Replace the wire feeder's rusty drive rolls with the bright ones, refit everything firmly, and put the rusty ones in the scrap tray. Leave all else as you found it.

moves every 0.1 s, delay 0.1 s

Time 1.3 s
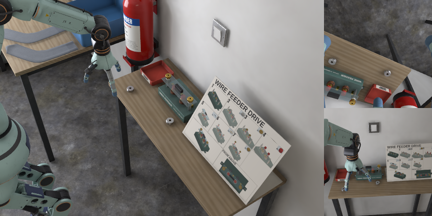C547 R445777543500600500453500588142t500418647i571541647m429541647e370676522

hold
B505499500
B516495500
B531491500
B544487500
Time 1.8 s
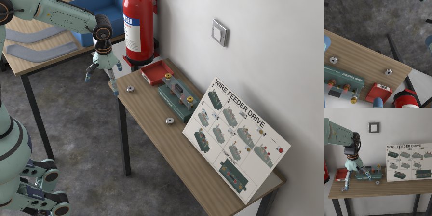C547 R451777544500600501453500588142t500418647i571541647m429541647e376676523

B552485500
B552485500
B547487500
B538489500
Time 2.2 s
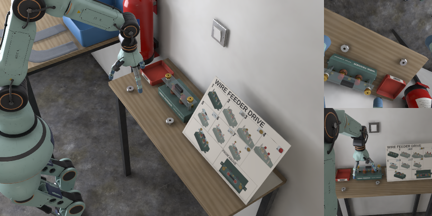C547 R475777549500600500453499588142t500418647i571541647m429541647e399676528

B524493500
hold
hold
hold
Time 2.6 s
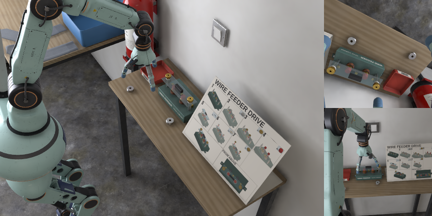C547 R481777551500600500453499588142t500418647i571541647m429541647e406676529

hold
hold
hold
hold
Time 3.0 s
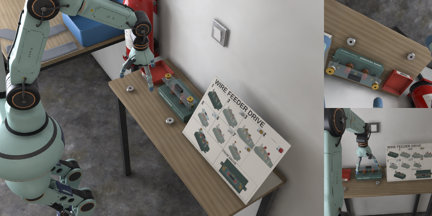C547 R481777551500600500453499588142t500418647i571541647m429541647e405676529

hold
hold
R501500501500501500500t500501500i499500500m501500500
R503502504500507500500t500512500i490494500m510494500
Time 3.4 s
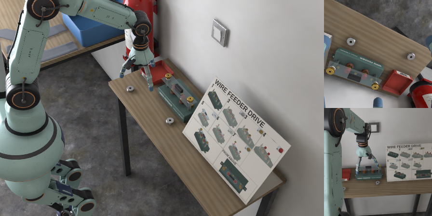C547 R481777551500600500454500589142t500418647i571541647m429541647e405676529

R505504508500515500500
R510507514500525500500t500510499i491495499m509495499
R513509518500533500500t500507499i491495499m509495499
R514510521500537500500t500506500i490495500m510495500
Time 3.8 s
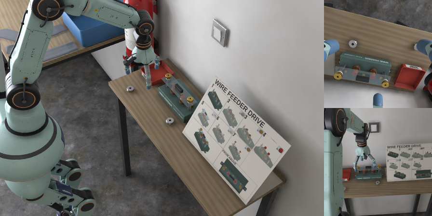C547 R484780556500600500487500599119t500432646i558534647m442534647e410679532

R515510521500538499500t500505500i490494500m510494500
R515510521500538499500t500506500i489494500m511494500
R515510521500539499500t500507500i490494500m510494500
R515510521500539500500t500508500i490494500m510494500
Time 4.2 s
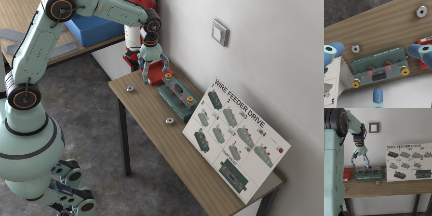C547 R491784565500600499543501590094t500440646i545526647m455526647e418684537

R515510522501539500500t500508500i490494500m510494500
R514510521501539499500t500509500i490494500m510494500
R515510521501540499500t500509500i490494500m510494500
R515511522500539499500t500511500i490494500m510494500
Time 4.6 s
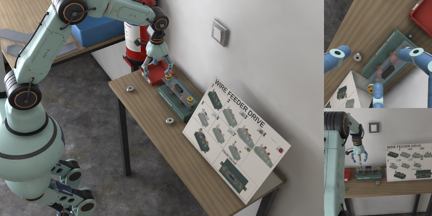C547 R497789575500600500586500551069t500451647i534520647m466520647e425690542

R515511521500539499500t500512500i491495500m506497500
R514511521501538499500t500512500i496497500m504497500
R514512520501538499500t500512500i497498500m503498500
R513515519501539500500t500502500i495497499m505497499
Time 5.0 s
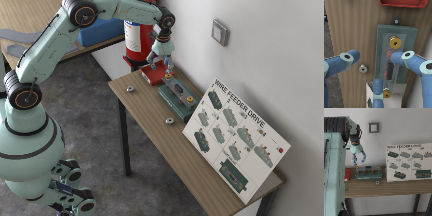C547 R504794584500600500600500495048t500465647i526515647m473515647e432698547

R512517517500538500500t500510497i484491494m516491494
R509520513500536499500t500504499i495497498m505497498
R506521509500531499500t500515496i487493494m514492494
R503517504501518499500t500499501i509505503m492505503
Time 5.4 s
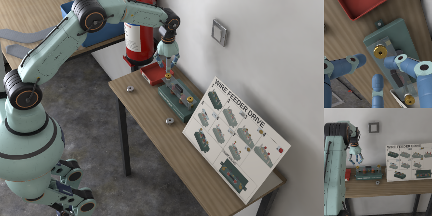C547 R508802590499600499583500445027t500474645i516509643m483509643e437706552

R501512501501506499500t500497502
R500507499
R500502500
hold
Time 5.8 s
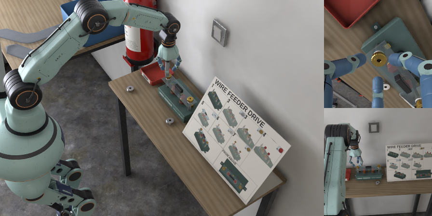C547 R508805590500600500580500440041t500471647i525514646m475514646e438707552

hold
R500502499500519500500
R501505499500539500500
R501507499500545500500
R501507499500547500500
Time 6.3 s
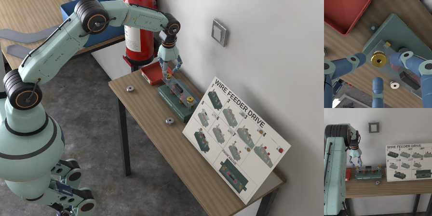C547 R508807590500600500554500416042t500471647i525514646m475515646e438708552

R500507499500548500500
R500507500500546500500
R500507500500547500500
R500506500500546499500
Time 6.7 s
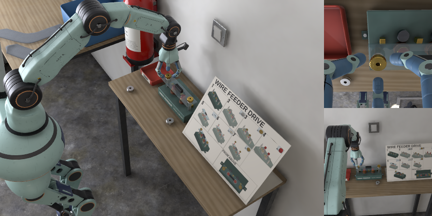C547 R508810590500600500486500401042t500471647i525514646m475515646e440709553

R500506500500546499500
R500506500500542500500
R500504500500526500500
R500501500500509500500
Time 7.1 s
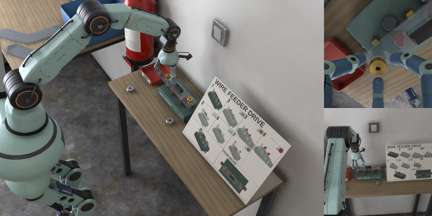C547 R508812590500600500430500429042t500471647i525514646m475515646e440710553

hold
R500500500500500500500
Rt500505500i496498500m503498500
hold
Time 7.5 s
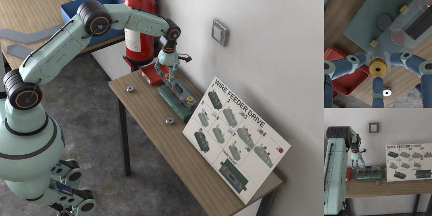C547 R508812590500600500427500431041t500472647i525514646m475514646e440710553

Rt500505500m504498500
Rt500505500i496498500m504498500
Rt500505500i496498500m504498500
Rt500505500m504498500
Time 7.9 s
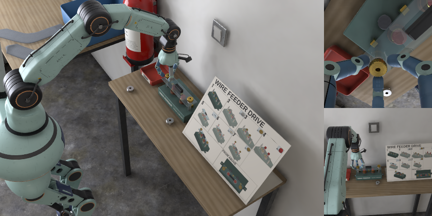C547 R508812590500600500428500431029t500479647i520511646m480512646e440710553

Rt500505500i496498500m504498500
Rt500500499i496498500m504498500
Rt500499499i496498500m504498500
Rt500505498i497498498m503498498
Rt500512496i490494495m510494495
Rt500517493i483490490m517490490
